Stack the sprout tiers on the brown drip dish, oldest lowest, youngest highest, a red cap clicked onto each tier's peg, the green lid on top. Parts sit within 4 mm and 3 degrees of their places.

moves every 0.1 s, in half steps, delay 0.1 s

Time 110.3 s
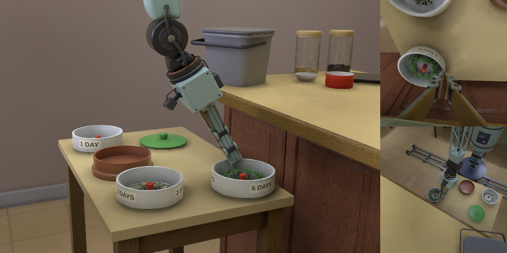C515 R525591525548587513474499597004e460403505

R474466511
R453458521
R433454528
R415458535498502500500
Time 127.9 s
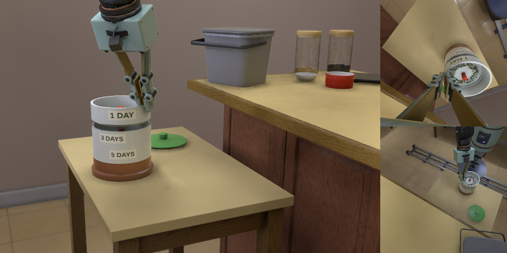C515 R471559529517591538407502536005e441365491

hold
hold
R498504500
R498510500
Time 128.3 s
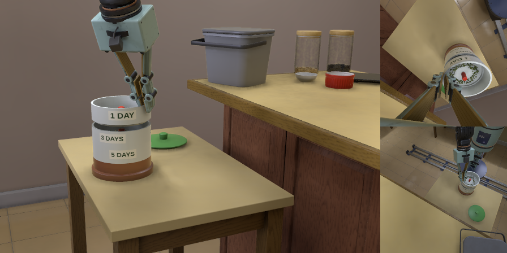C515 R471559529516591538407502536005e441366491

R498518500
R498520500
R500514500
R500508500500500500516
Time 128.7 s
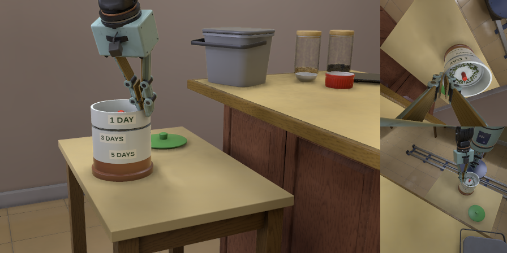C515 R471563529516591538407502536005e443368492

hold
hold
hold
hold
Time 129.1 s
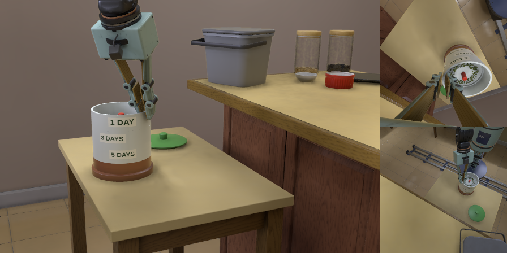C515 R471564529516591538407502536018e443369492

hold
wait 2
R500490500500500498500
R500478502
R500456510502504496500
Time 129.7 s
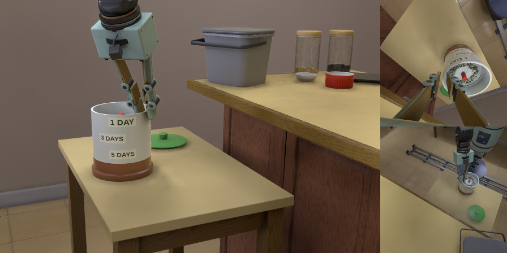C515 R471563529517591538407502536022e443369492

R503442524502506494523
R505444548502508494500
R506462572502510496500
R507494594502510496500
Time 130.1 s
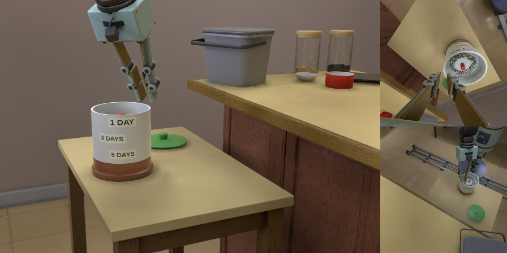C515 R472552534522590538408505540023e435360495

R509520602502508498500
R509544604502510500500
R509554600502510502500
R507558598504510500500
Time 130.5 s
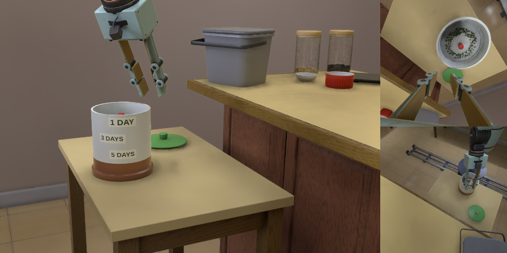C515 R473555555525590537412505547045e431364512

R509562596504512500500
R509568592504514500500
R509570590504514500500
R509572584504514500500
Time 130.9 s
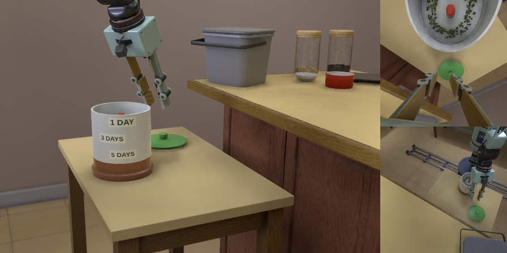C515 R475568575526590536416503554045e432377530

R508570578504514500500
R506564564504514500500
R507552546504512500500
R505534526
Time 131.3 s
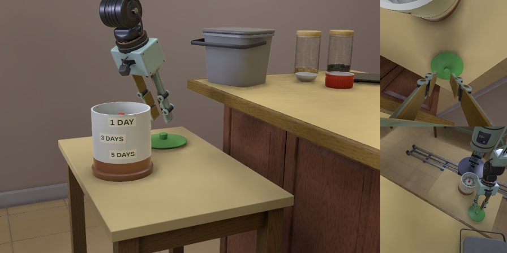C515 R477583592528590534422501562045e431392545

R504520512502504498500
hold
R500502500
hold
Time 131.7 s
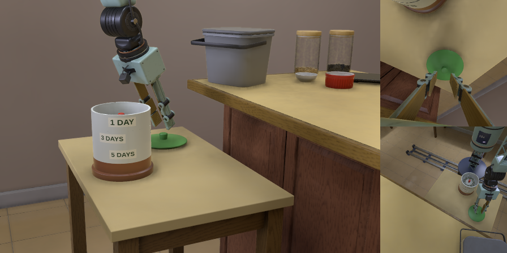C515 R477588596530589534424500566045e431398549

hold
hold
R502510500
R502522502
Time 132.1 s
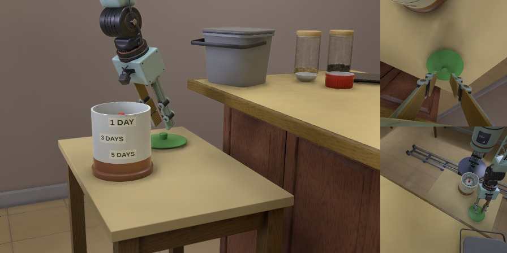C515 R477588596530589534424500566045e432398549

R502532504
R504532504
R504526504
R502516502
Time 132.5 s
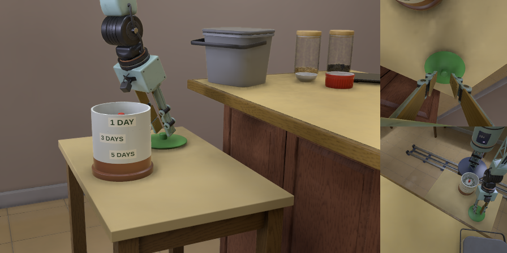C515 R478594596530589534425500566045e433403551

hold
R500500500
hold
R500500500500498500460
R500500500500498500460
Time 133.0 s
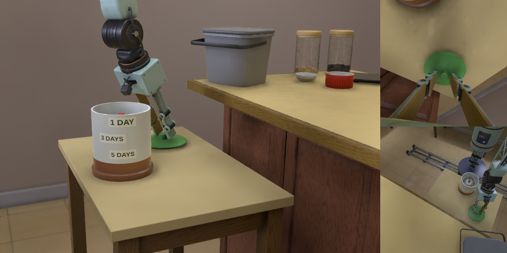C515 R478596597530589534424500565045e434405551

R500500500500500500460
hold
hold
hold
R500500500500500500465
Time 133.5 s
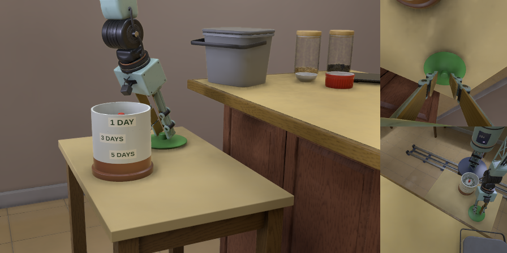C515 R478596597530589534424500565035e434405551

hold
hold
hold
hold
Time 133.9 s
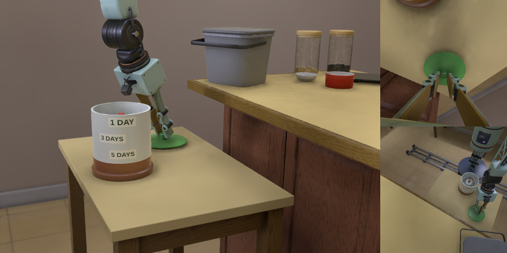C515 R478596597530589534424500565025e434405551

hold
R500494500
R500486500
R500466498
R498448494
R494424486500496502500
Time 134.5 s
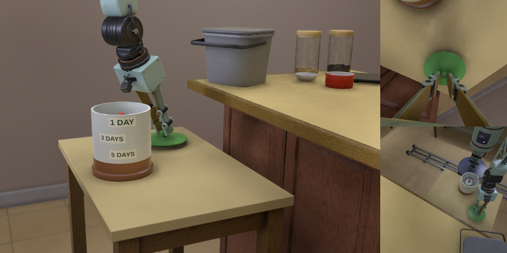C515 R478593597530589535424500565025e433402550

R493408478500490502500
R487400466500484502500
R481402455500478502500
R478408441500474502500
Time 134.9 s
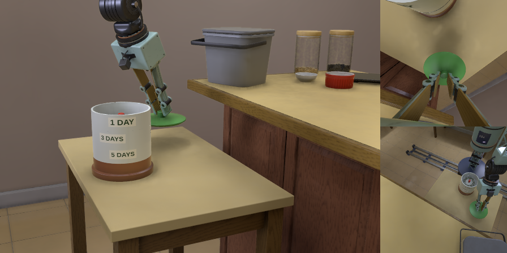C515 R477574592528589536420501560025e429385542

R474416431500470502500
R470428421500468502500
R465436413500468502500
R461446407500470502500
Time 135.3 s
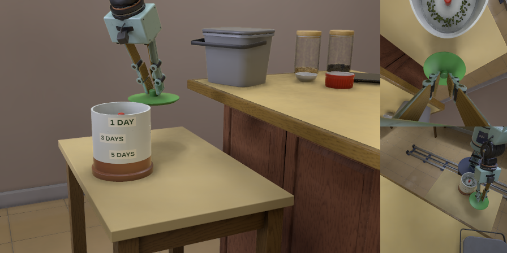C515 R471556578521589541410501543025e426368525

R461456403500470504500
R459468399498468504500
R457482397498468504500
R461498401498470502500
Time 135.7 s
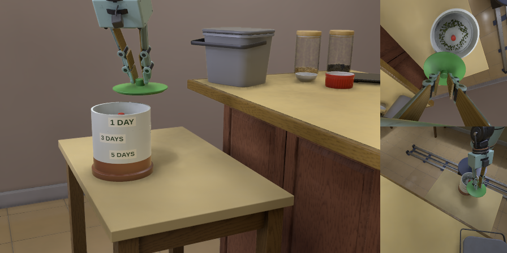C515 R464546558512589545403501522025e426357506

R465514411498472502500
R472524431498478504500
R479526451498484504500
R487524474498488502500
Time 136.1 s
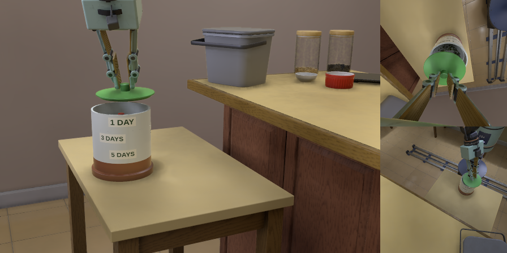C515 R457547539503589546400501503025e432356492

R494516490
R498506498498498500500
hold
hold
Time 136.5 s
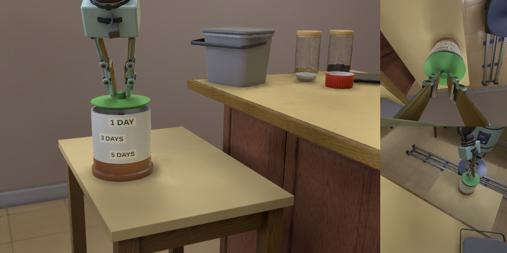C515 R455551536500589546400501498025e435359491

R500500500
hold
hold
R500506500
R500512500
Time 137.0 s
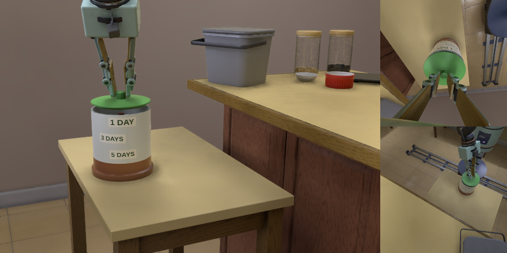C515 R455551536500589545400501498025e435359491

R500518500
R498520500
R500516500
R500508500500500500520
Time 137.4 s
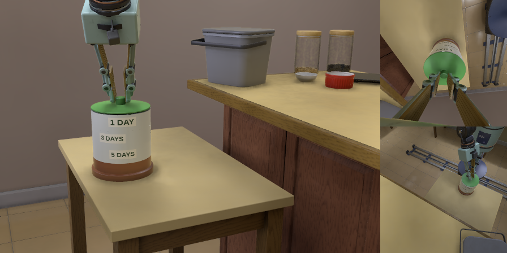C515 R455555536499589546400501498025e438362492

hold
R500502500
hold
hold
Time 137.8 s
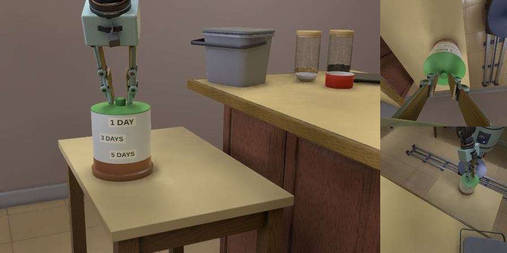C515 R455555536499589546400500498042e439363492

hold
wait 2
R500490498
R500476494
R500454488
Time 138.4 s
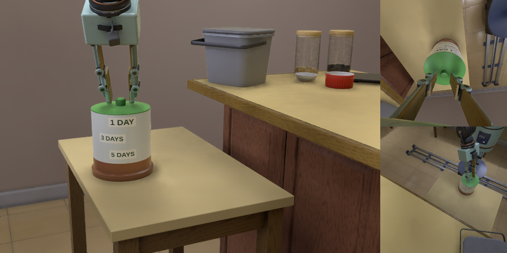C515 R455554536499589546400500498045e438363492

R500436484500500500540
R499422480500500502540
R501418478500500502540
R501422482500498502540
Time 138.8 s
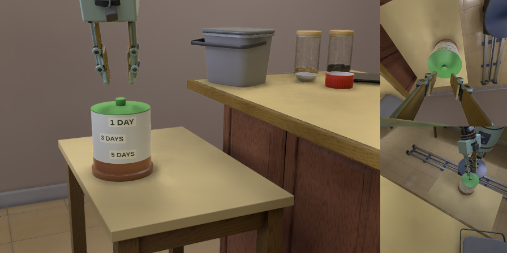C515 R455540532500589546400501498054e429352486

R500430486500498500529
R500450490
R500468492
R502486498500500502500
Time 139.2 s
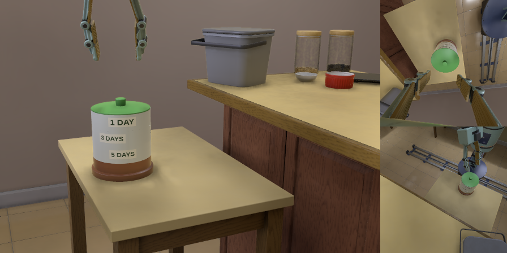C515 R455526529500589545400501498090e417341480

R500496500
hold
hold
hold
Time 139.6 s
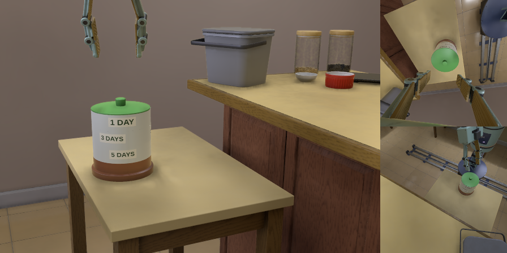C515 R455525529499589545400500498090e416339480

hold
hold
hold
hold
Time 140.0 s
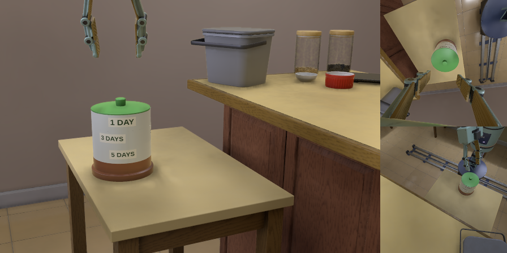C515 R455525529499589545400500498090e416339479

hold
hold
hold
hold
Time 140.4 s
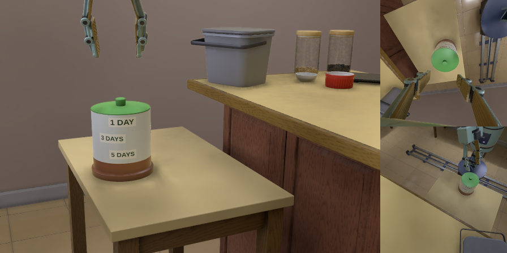C515 R455525529499589545400500498090e416339479

done
